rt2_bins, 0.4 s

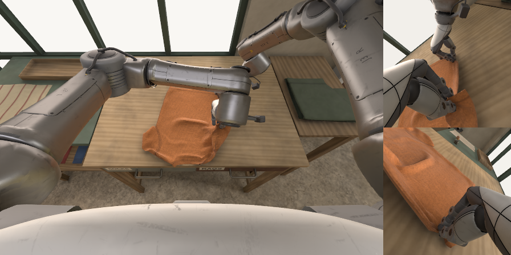R 668 -154 817, 0 0 -100, 7 100 0, 0, tips 18 44 134, 24 52 135, 5 51 135, -12 51 132. L 464 -115 908, -6 0 -100, -100 -3 6, 0, tips 17 -40 135, 25 -54 136, 8 -55 137, -12 -51 132. Base. Head 0 59. Camera 124 -1 1445, 51 0 -86, 0 -100 0

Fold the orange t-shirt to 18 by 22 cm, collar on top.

0 136 128 132 128 128 126 255 128 128 128 128 128 128 128 128 128 128 128 128 132 119 113 128 135 108 255 128 128 128 128 128 128 128 128 128 128 128 128 128 128 128 128 128
